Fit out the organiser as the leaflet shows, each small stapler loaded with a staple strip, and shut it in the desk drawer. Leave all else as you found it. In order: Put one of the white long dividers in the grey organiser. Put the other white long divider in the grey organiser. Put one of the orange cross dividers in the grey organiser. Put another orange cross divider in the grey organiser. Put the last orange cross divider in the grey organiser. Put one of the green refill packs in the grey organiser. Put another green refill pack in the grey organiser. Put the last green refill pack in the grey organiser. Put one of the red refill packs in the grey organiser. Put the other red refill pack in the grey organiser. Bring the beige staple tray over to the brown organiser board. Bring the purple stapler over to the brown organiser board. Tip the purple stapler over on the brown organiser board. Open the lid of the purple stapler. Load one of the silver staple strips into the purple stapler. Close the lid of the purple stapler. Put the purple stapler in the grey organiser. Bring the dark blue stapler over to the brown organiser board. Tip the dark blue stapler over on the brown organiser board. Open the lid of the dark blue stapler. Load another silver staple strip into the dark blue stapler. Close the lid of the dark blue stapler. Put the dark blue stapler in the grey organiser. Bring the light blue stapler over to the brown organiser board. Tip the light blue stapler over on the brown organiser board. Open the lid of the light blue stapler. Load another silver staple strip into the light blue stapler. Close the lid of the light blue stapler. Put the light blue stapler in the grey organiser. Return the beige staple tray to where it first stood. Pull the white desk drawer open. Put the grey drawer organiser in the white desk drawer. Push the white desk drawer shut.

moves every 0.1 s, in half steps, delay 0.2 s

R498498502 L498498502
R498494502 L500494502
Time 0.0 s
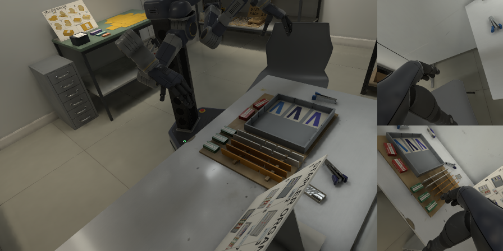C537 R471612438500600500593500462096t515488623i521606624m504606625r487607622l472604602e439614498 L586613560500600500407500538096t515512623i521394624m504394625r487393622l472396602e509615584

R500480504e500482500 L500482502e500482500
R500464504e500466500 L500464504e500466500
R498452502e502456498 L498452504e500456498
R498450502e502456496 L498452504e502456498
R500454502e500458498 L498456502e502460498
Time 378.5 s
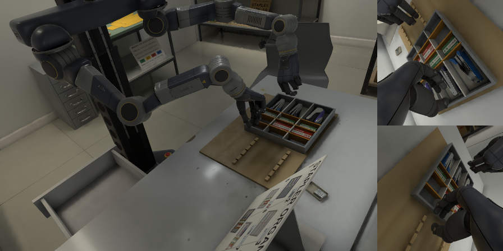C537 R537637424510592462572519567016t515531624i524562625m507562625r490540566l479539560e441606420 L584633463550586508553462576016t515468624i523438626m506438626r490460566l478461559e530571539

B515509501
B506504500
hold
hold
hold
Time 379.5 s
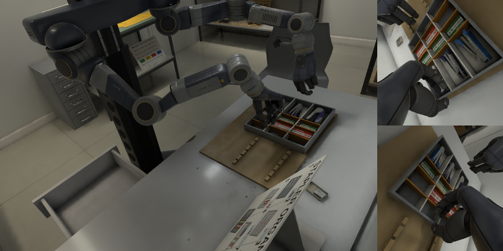C537 R545637423511592462572519567016t515531624i524562625m507562625r490540566l479539560e450606418 L592633461550586508553462576016t515468624i523438626m506438626r490460566l478461559e538571537

hold
R498524500t500501500i500501500 L502528502t500499500i500501500m500501500
R498546500500502500500t501505499i500499500m500498500 L506554502
R498540500t500501500m500499500 L504554502
R498520500t500504499m500498499 L500542500
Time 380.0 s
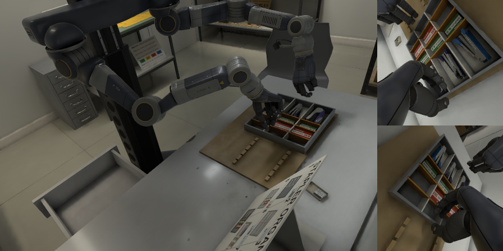C537 R545642423510592462573519566014t515533624i524563625m507562625r490540566l479539560e449608419 L593639462550586508553462576014t515468624i523438626m506439626r490460566l478461559e538575536

R496512502t500498500m500501500 L498530500
R496512502 L498520502e502504490
R498514500m500501501 L498516502e500504494
R498516500 L498514500
R498516500 L496516500
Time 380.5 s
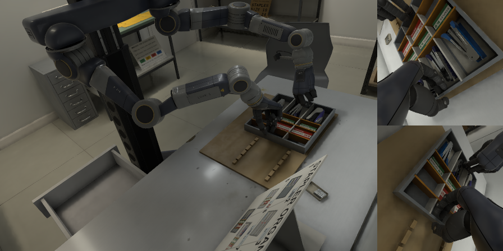C537 R545647423510592462573519566014t515532624i524562625m507562625r490540566l479539560e448609420 L594648462551586508553462576014t515468624i523439626m506439626r490460566l478461559e538578535

R498514500 L496514500
R496510500 L498508500
hold
Ri500500501 Li501497500
Rt500503501i500497501m500496500 Lt500496500i501503500m500505500
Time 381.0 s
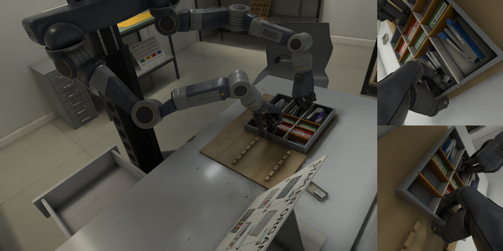C537 R545650423511592462573519566014t515532624i523561625m506561625r490540566l479539560e448610420 L593651462550586507553462576013t515468624i523441625m506439626r490460566l478461559e538580535

R496502502i500495500m500495500 Lt500495500
Rt500504500i500493499m500495500 Lt500495500m500506500
Rt500506500i500493500m500499500 Lt500499500i500497501m500506500
Rt500506500i500494500 Lt500495498i499500500m500502498
Rt500505500i500499499 Lt501487495i499504498m499505496r500500498l501500498
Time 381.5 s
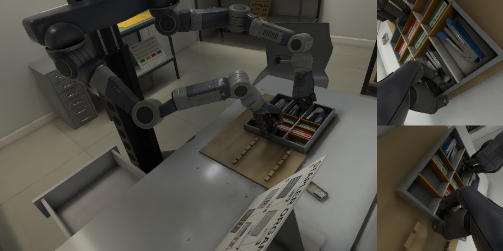C537 R546650423510592462573519566005t515537625i524557626m507557626r490540566l479539560e448610421 L593651461550586507553463576006t515465625i524444625m507444627r490460566l478461559e538581535

Rt501507497i499493497m499494498l500500499 Lt502479492i499508497m499509494r500500497
Rt501515494i498489496m499491496r500500497l500500497 Lt502479492i499509497m499511495r500500497l501499497
Rt502520490i497486494m499488494 Lt502480492r500500497
Rt502520491r500500497l501500497 Lr500500497l501500498
Rm500490495r500500497 Lr500500497l500500498
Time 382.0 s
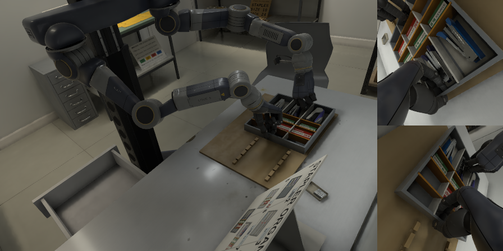C537 R546650423510592462573519566001t515539624i524555626m506556625r490540563l479539557e448610421 L594651461550586507553463576003t515463624i524445625m507444625r490460562l479460556e538581535

Ri498488495r500500497l501501498 Lr500500497l500500498
Rr500500497l500501498
R494498500 L498498502r500499497l500499498
R494492500498500502500r500501497l500500498 L498492502
R494480500 L498480502
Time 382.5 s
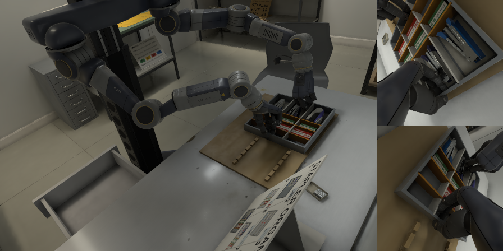C537 R546651423511592463573518566001t515539624i524555626m507555625r491540559l479540554e448610420 L594651462550586507553463576003t515463624i524445625m507444625r490460558l479460553e538581535

R494458500l500501498 L498458500r500499499l500499499
R494438496i497487495r499501499 L496438498
R484440488 L484440492e506464498
R470454480 L472454480r499499499
R454472471r500501499 L458470469
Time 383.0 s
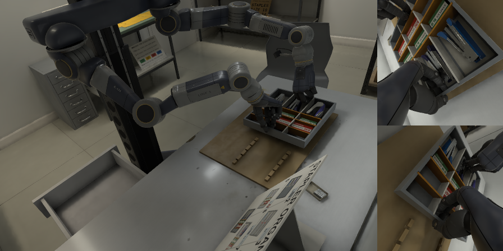C537 R544641422510592462573519566001t516539624i524555626m507555625r490542557l478541551e448608419 L592642461550586507553463576003t515462624i524445625m507444626r490458557l478458551e538575536

R444482461 L446482461
R437488457 L437488457502500498500
R435490457 L437490457e504482478
R433492457 L437492457
R433492457 L437492455
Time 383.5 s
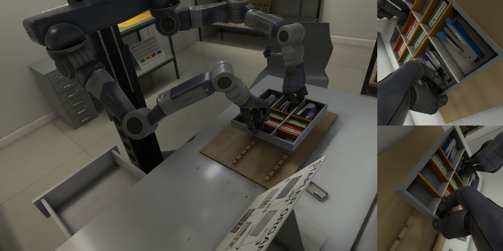C537 R530637412510592462573519566001t516539624i524555626m507555625r490542556l478541551e438615412 L578638450550586508554462576003t515462624i524445625m507444626r490458556l478458551e539571534

R435492455 L437492457
R435492455 L437492457e504486466
R433492457 L435492457e502484462
R433492457 L435490455e501488458
R435492455e460512484 L437492455e499488454
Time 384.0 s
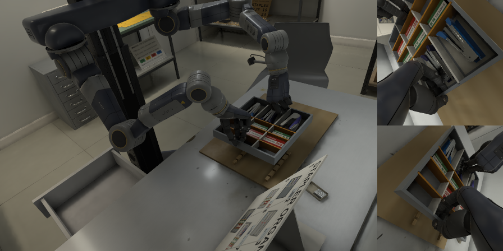C537 R513635400510592462573519566001t516539624i524555626m507555625r490542556l478541551e426622408 L561637438550586508554462576003t515462624i524445625m507444626r490458556l478458551e539568527

R435492455 L437494457e497486452
R435494457 L435494457t502481493i497510496
R435490457 L437490457
R435492457 L437492457
R435490457 L437492457e489490444
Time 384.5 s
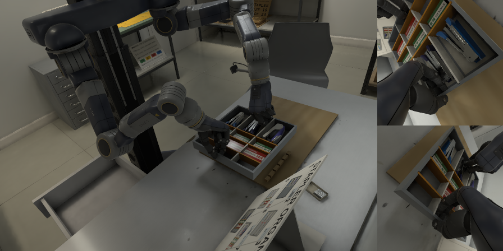C537 R495634387510592462573519566001t516539624i524555626m507555625r490542556l478541551e415626405 L543636425550586508554462576003t515462624i523445625m507443626r490458556l478458551e539566515

R435490457 L437492457e487492444
R435492457 L437492457e483492440
R435492457 L437494457
R435492457 L437492457
R437492457 L437492457
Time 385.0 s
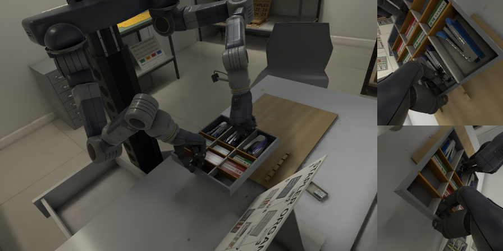C537 R478633375510592462573519566001t516539624i524555626m507555625r490542556l478541551e406628404 L526636413550586508554462575004t515463624i523445625m507443626r490458556l478458551e535564500

R437492459 L437494459e471496438
R437490459 L437492459e469492442
R435490459 L437492459e465498440
R435492457 L439492457e463500444
R437492459e466488482 L439492457e459502443
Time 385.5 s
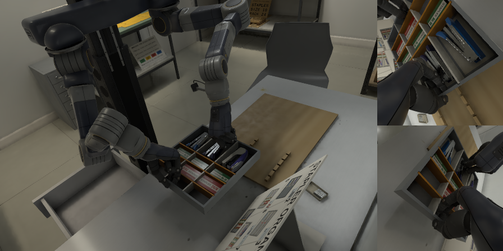C537 R461632362510592462573519566001t516539624i524555626m507555625r490542556l478541551e398627402 L509635400550586508554462575004t515463624i523445625m507443626r490458556l478458551e528563484

R437490459e452480475 L439492459e455502445
R442490461e448478475 L442494463e457504451
R464492476e468484484 L464494478
hold
hold
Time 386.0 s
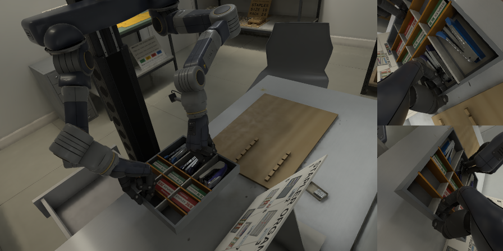C537 R446631351510592462573519566001t516539624i524555626m507555625r490542556l478541551e388624398 L494634389550586508554462575004t515463624i523445625m507443626r490458556l478458551e518564472

Lt501481493i499509496m499512494
hold
R498494502 B495497500
B486493500
B476488500
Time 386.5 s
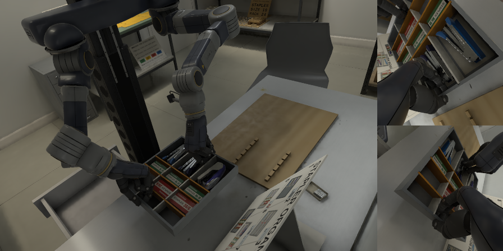C537 R446631352510592462573519566001t516539624i524555626m507555625r490542556l478541551e387624398 L494634389550586508554462576004t515463624i524445625m507444626r490458556l478458551e517564472

B468483500
B460478501
B453475501
B449472501
B446470501
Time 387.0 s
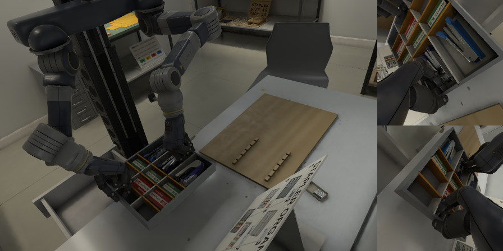C537 R425631358510592462573519566001t516539624i524555626m507555625r490542556l478541551e366624404 L473634395550586508553462576004t515463624i524445625m507443626r490458556l478458551e496564478

B443469501
B443470501
B444471500
B447472500
B453474501
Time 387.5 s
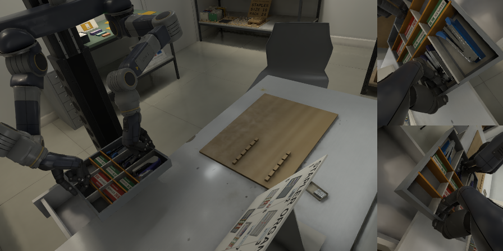C537 R390631367510592462572519566001t516539624i524555626m507555625r490542556l478541551e332624413 L438634405550586508553462576004t515463624i524445625m507444626r490458556l478458551e462564488

B459478501
B466482500
B475486500
B484491501
B493497500
